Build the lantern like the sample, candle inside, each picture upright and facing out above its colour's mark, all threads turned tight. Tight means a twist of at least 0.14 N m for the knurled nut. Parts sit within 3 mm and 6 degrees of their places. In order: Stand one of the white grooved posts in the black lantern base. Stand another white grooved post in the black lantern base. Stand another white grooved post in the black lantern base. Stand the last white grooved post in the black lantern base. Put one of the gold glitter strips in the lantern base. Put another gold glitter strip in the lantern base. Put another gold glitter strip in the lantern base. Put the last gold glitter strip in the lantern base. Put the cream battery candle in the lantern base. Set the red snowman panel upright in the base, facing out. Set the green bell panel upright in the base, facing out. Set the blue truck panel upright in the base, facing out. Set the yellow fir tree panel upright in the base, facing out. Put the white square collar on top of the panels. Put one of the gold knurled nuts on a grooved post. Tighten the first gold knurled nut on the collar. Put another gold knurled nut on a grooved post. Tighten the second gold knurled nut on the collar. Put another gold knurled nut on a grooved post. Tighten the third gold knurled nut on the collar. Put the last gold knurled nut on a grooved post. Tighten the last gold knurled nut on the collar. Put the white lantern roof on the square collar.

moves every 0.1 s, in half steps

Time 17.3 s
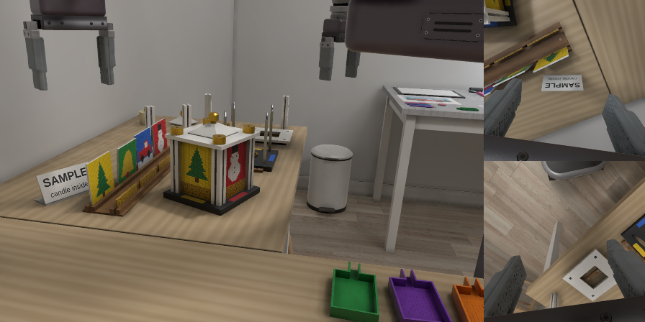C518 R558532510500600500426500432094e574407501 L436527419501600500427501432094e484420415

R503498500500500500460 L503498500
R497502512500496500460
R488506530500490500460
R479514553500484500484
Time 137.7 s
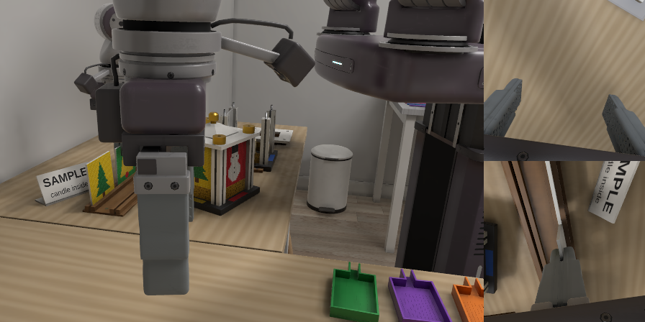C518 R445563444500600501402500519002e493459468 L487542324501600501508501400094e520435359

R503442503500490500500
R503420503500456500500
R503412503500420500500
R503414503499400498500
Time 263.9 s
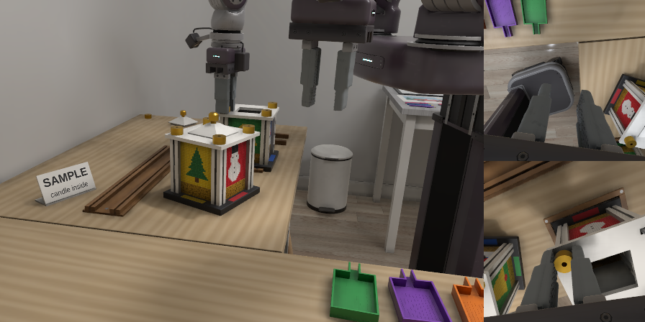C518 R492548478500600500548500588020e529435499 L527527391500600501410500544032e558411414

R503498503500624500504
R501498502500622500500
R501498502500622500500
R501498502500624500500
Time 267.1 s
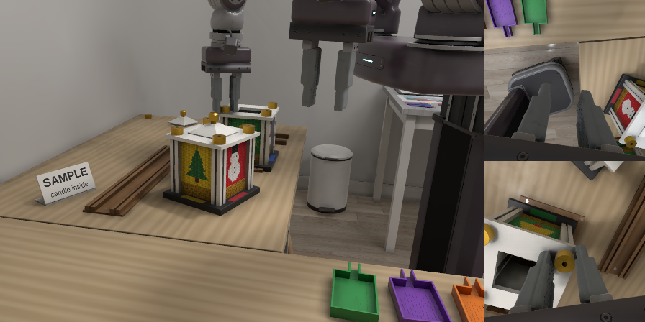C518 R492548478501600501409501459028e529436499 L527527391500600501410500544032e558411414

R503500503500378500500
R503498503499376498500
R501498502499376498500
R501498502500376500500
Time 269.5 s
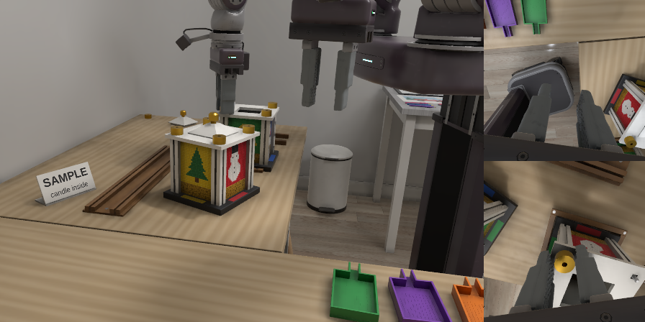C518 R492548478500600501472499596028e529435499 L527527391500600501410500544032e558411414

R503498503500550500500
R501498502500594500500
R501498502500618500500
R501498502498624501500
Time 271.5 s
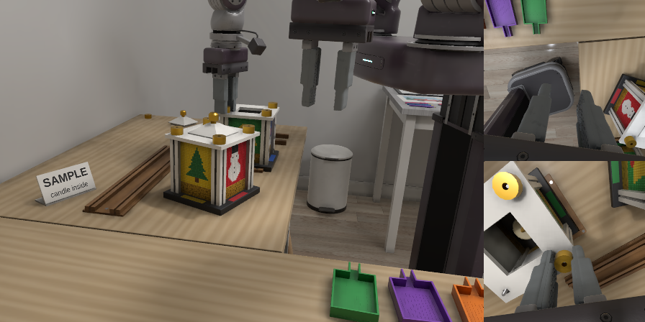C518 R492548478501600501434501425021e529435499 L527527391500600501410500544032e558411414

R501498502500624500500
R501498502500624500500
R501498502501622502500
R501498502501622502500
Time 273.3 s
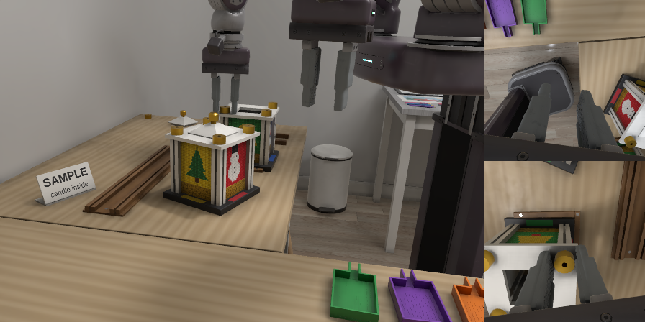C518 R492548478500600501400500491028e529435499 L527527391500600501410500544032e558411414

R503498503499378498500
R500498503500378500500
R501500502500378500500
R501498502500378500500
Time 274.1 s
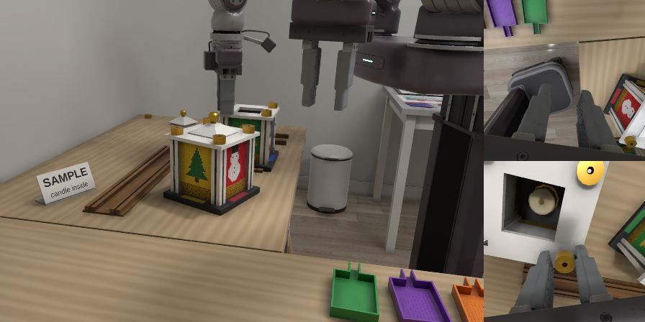C518 R492548479500600501530501405028e528435499 L527527391500600501410500544032e558411414

R501498502499378498500
R501498502499376498500
R501500502500376500500
R501498502500378500500
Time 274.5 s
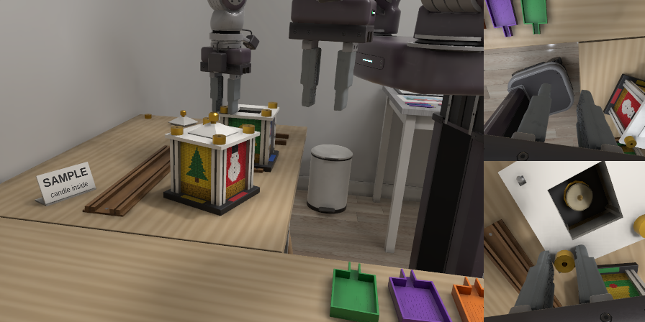C518 R492548478500600501593500464028e528435499 L527527391500600501410500544032e558411414

R504498502500378500500
R503498503500378500500
R501498502500378500500
R501498502500378500500
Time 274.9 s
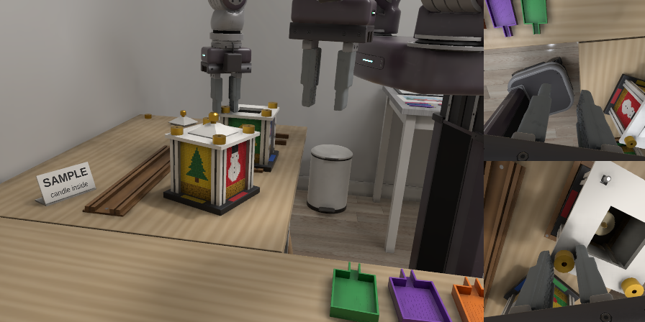C518 R492548478500600501587499549028e528435499 L527527391500600501410500544032e558411414

R501500502500376500500e505506503 Le499500498
R501500502500376500500
R501498502499378498500
R503496503499376498500
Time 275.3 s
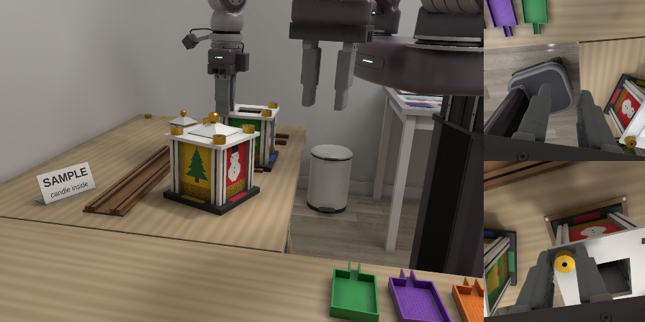C518 R492548478501600501515499599028e529436499 L527527391500600501410500544032e558411414

R503498503500386500500
R501498502498428501500
R501498502500472500500
R501498502500494500500
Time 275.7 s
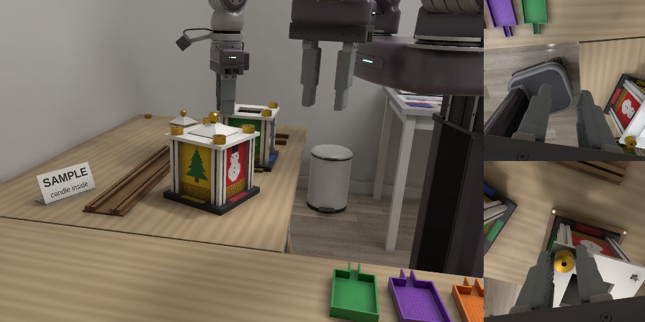C518 R492548478500600501472499596028e529436500 L527527391500600501410500544032e558411414

hold
hold
R501498502500552500487
R501498502500600500500
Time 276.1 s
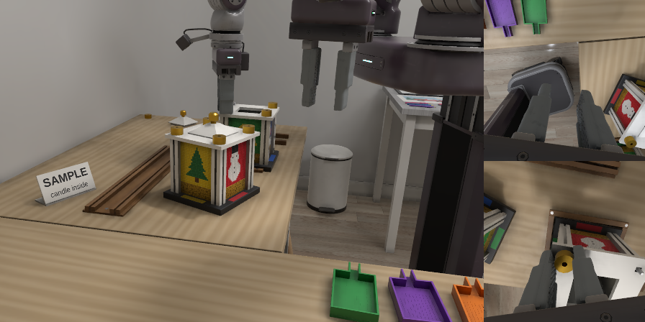C518 R492548478501600501495499600021e529436499 L527527391500600501410500544032e558411414

R503498503498622501500
R503498503500622503500
R503498503500624500500
R501498502500622500492
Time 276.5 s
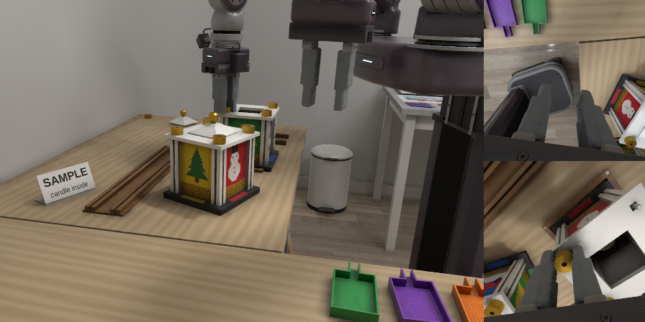C518 R492548478500600500574500567021e529436500 L527527391500600501410500544032e558411414

R501498502500622500500
R501498502500624500500
R501498502500624500500
R501498502500624500500
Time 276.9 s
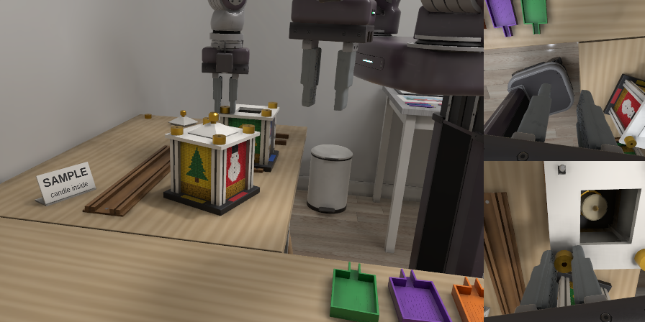C518 R492548478500600500599500484021e529436500 L527527391500600501410500544032e558411414

R501498502500624500500
R501498502501624502500
R501498502501622502500
R501498502500622500500
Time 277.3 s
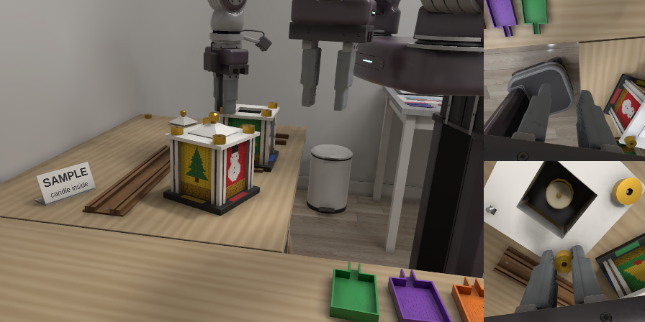C518 R492548478501600501549500413021e529436499 L527527391500600501410500544032e558411414

R501498502500622500500
R501498502501622502500
R501498502501624502500
R501498502501624502500
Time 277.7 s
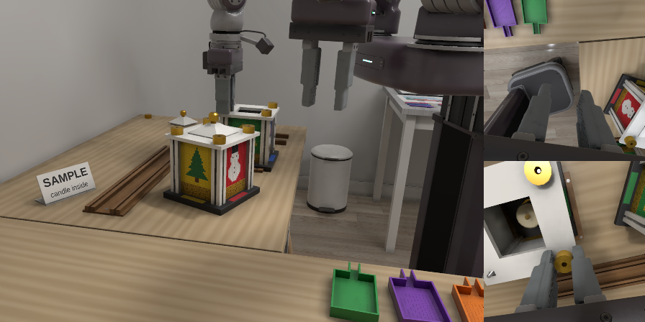C518 R492548478501600501463501407021e529436499 L527527391500600501410500544032e558411414

R501498502500624503500
R501498502500624503500
R501498502500622500500
R501498502500622500500
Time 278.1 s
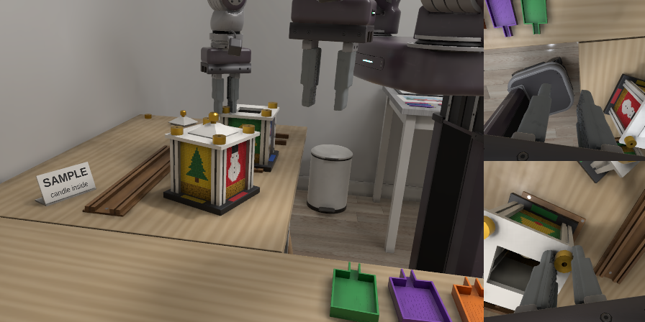C518 R492548478501600501404501471021e529436499 L527527391500600501410500544032e558411414

R501498502500624500500
R501498502501622502500
R501498502501622502500
R501498502500614503500
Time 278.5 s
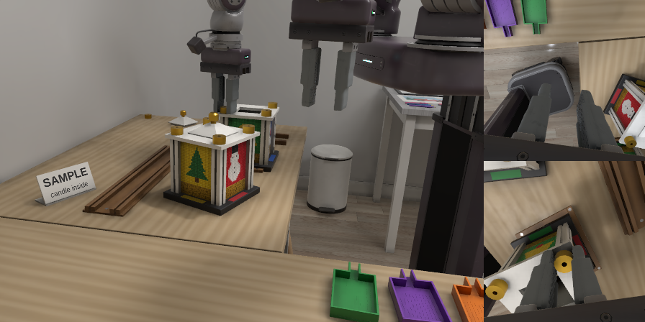C518 R492549478501600501417500556021e529436499 L527527391500600501410500544032e558411414

R501498502498574501500
hold
R503498500500504500500
hold
hold
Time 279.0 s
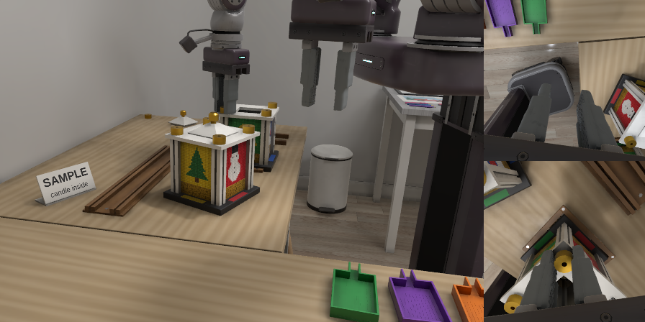C518 R492549478501600500431500573021e529436499 L527527391500600501410500544032e558411414

R503498503500452500510
R503498503500402500507
R501498502500380500500
R501498502500378500500
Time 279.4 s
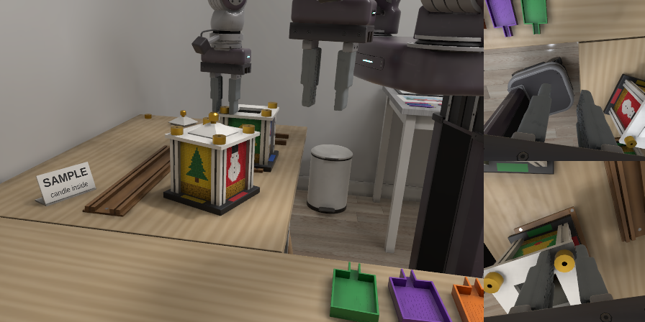C518 R492548478500600501403500525028e529436499 L527527391500600501410500544032e558411414

R503500503500378500500
R503500503499378498500
R501498502499380498500
R501498502500380500500
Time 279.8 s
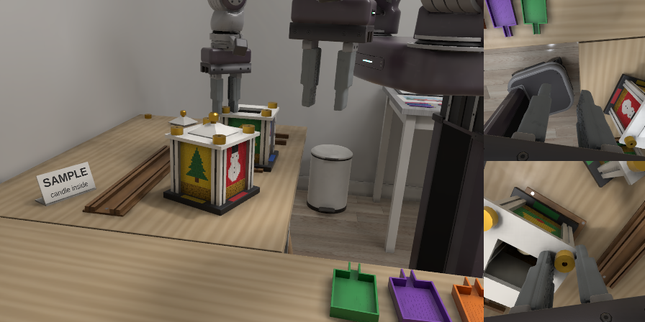C518 R492549478501600500419501441028e529436500 L527527391500600501410500544032e558411414

R503498503500380500500
R504498502500378500500
R501498502500378500500
R501500502500380500500
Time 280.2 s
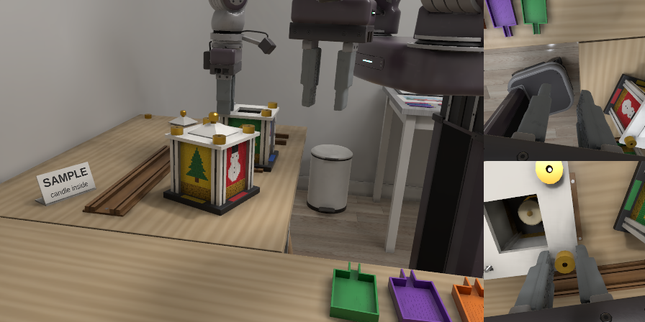C518 R492548478500600501494501400028e529436499 L527527391500600501410500544032e558411414

R501498502502380499500
R501498502502378499500
R501498502499378498500
R503498503499380498500
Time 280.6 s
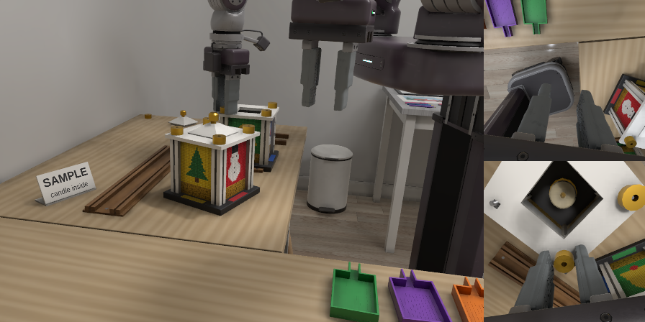C518 R492548478501600501573500432028e529436499 L527527391500600501410500544032e558411414

R503498503500380500500
R501498502500380500500
R501500502500378500500
R501500502500378500500
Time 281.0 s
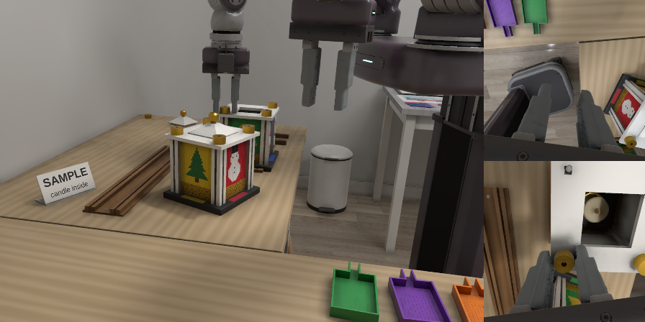C518 R492548478500600501599499513028e529436499 L527527391500600501410500544032e558411414

R501498502500380500500
R501498502500386500500
R501498502500428500500
R503498503500472500500
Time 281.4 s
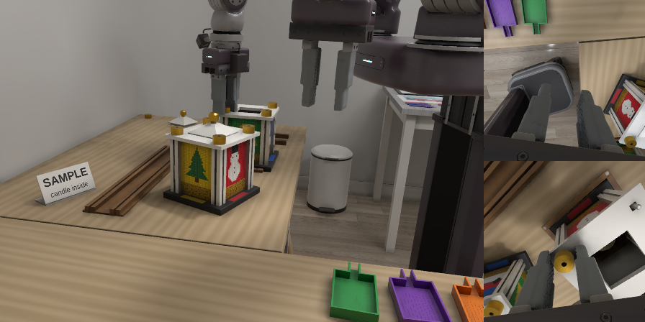C518 R492549478500600501564499577028e529436499 L527527391500600501410500544032e558411414

hold
hold
R501498502498550501485
R501498502498600501500
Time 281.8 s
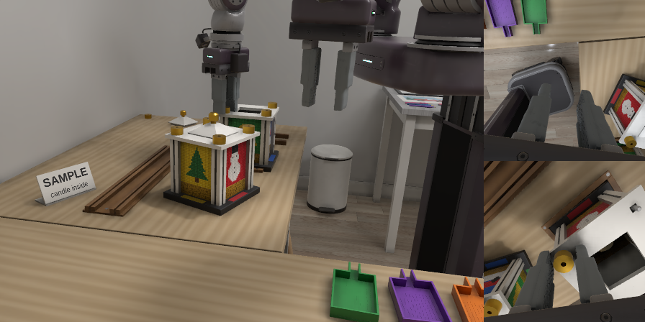C518 R492548478500600501571499570026e529435499 L527527391500600501410500544032e558411414

R501498502500622500500
R501498502500622500500
R501498502500624500500
R501498502500624500500
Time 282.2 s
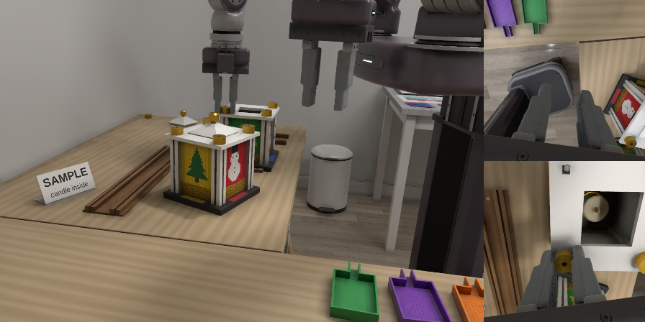C518 R492548478500600501599500488021e529436499 L527527391500600501410500544032e558411414

R501498502500622500490
R501498502500624500500
R501498502501624502500
R501498502501624502500
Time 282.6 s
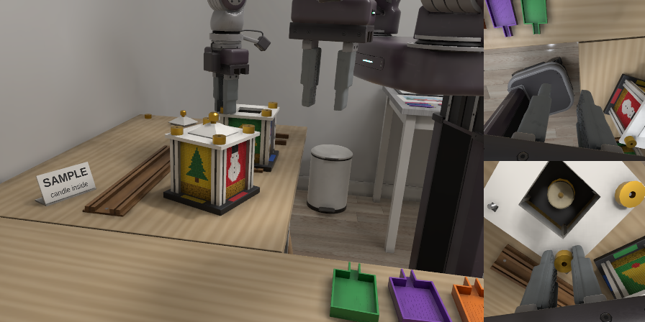C518 R492548478501600501553500415021e528436499 L527527391500600501410500544032e558411414

R501498502500622503500
R501498502500622503500
R501498502500622500500
R501498502500624500500
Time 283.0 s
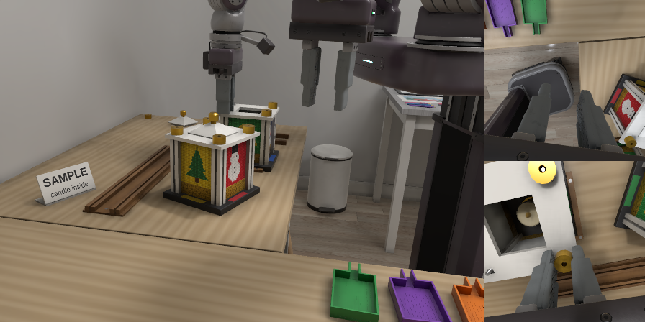C518 R492549478501600501467501406020e528436499 L527527391500600501410500544032e558411414

R501498502500624500500
R503498500501616502500
R503498500501574502500
R501498502498530501500
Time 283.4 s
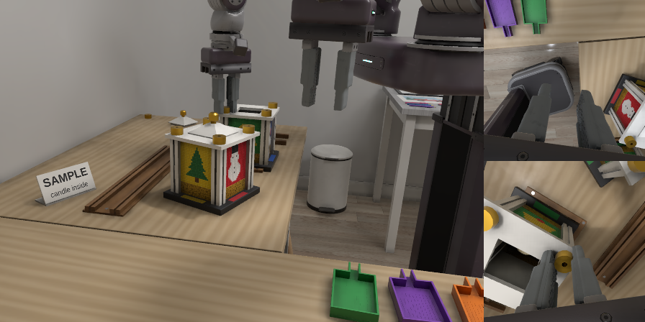C518 R492549478501600501412501453021e529436499 L527527391500600501410500544032e558411414

R501498502498508501500
hold
R501498502500502500500
hold
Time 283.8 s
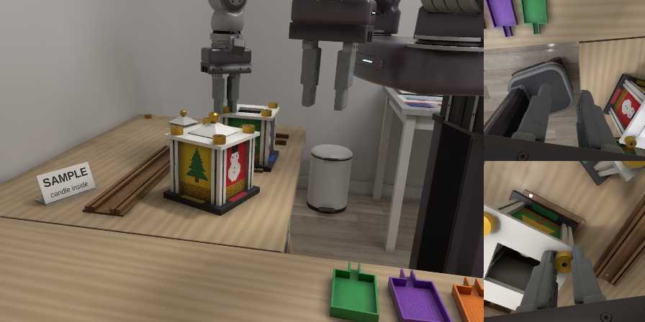C518 R492549478500600501410500455021e529436499 L527527391500600501410500544032e558411414

R501498502500506500500
R501498502500526500500
R501498502500544500500
R503498503500536500500
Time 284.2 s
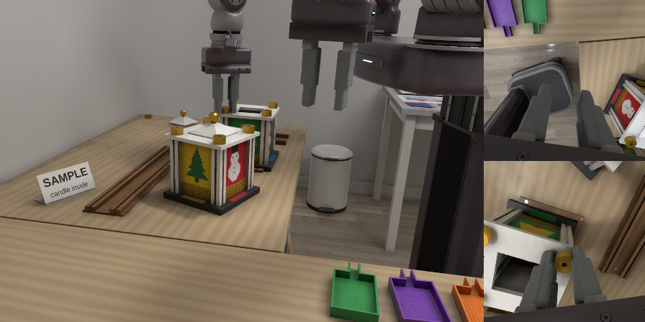C518 R492548478501600501404501474021e529436499 L527527391500600501410500544032e558411414

R503498503500516500500
hold
hold
R501498502500500500511
hold
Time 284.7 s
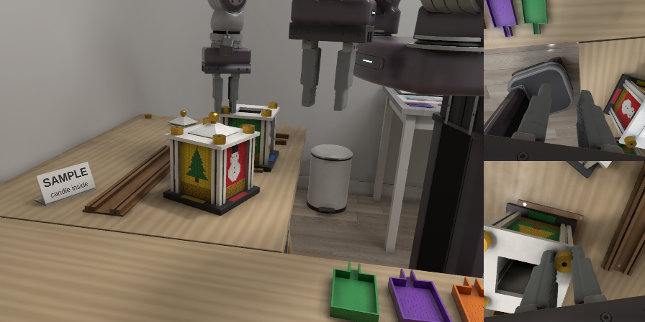C518 R492548478500600501403501477023e529436499 L527527391500600501410500544032e558411414

hold
hold
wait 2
R499478508500498500506
R492460522501496502500
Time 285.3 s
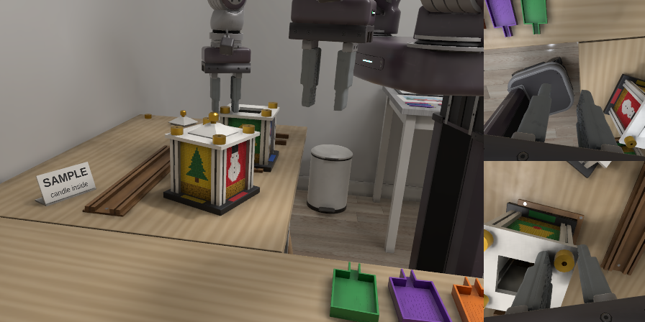C518 R491547479501600501403501476037e529435500 L527527391500600501410500544032e558411414

R473472555505488503500
R455498588510478502500
R443508602512474503500
R440506604511472504500
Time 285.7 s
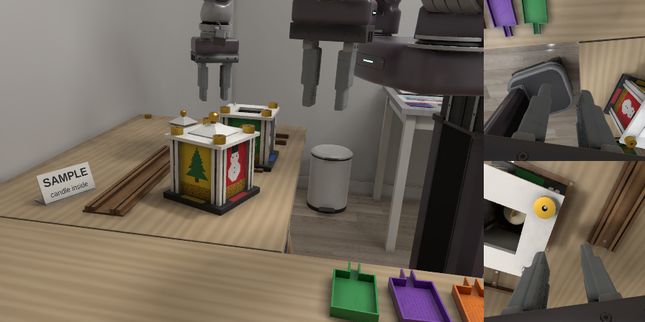C518 R483545494498600506407501464038e526434507 L527527391500600501410500544032e558411414

R441502606512472506500
R443500608513474507500
R441498606512474508500
R440500604512472508500
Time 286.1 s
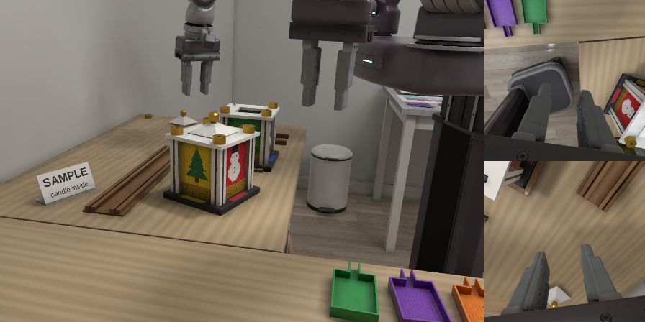C518 R472545513494599512414501449038e521436517 L527527391500600501410500544032e558411414

R440506604512472508500
R437510604510472510500
R441518602510472510500
R442526600510472510500
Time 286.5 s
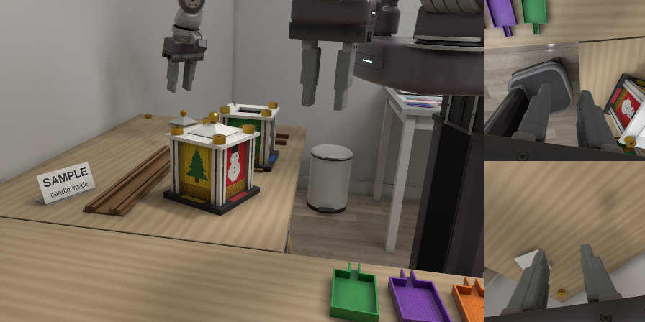C518 R458547537484597516428500430038e515441528 L527527391500600501410500544032e558411414

R442532600509474511500
R442534598509474511500
R443538595509472511500
R443538595507472512500
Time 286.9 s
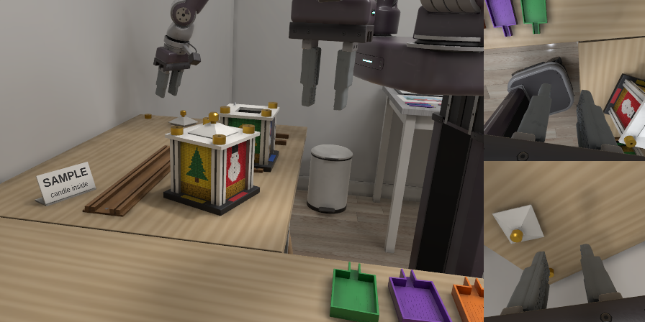C518 R446555557475595518443500418038e510451539 L527526391500600501410500544032e558411414

R441538596507474512500
R443538595507474512500
R443538592506472513500
R446536587506474513500
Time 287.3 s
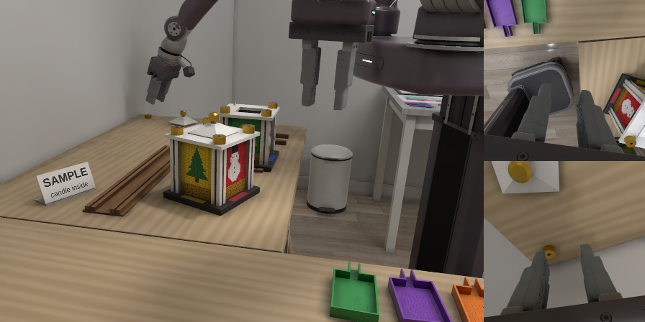C518 R434563576465592515460500408038e506466551 L527526391500600501410500544032e558411414

R461526567504480512500
R475516546503488507500
R486506521502494506500
hold
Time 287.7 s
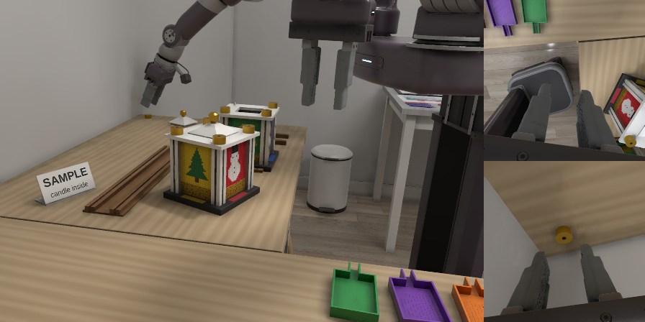C518 R427568587459590513470500405038e506478557 L527526391500600500410500544032e558411414

hold
R502498499500500500500
hold
R503498500
